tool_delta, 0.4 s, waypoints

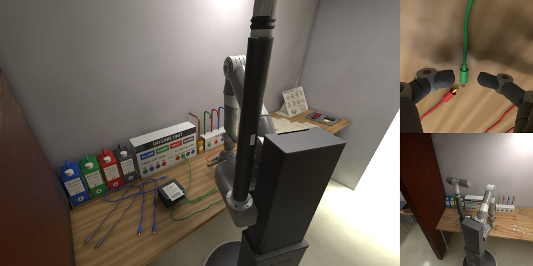R 170 805 929, 0 99 11, -83 -6 55, 31, tips 0 -28 158, 30 125 157, 0 26 160, -30 125 157. Base. Camera 841, -1 48 88, 100 1 0

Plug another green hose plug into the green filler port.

R502500529500500500489t500505500i500500500m500492500r500500500
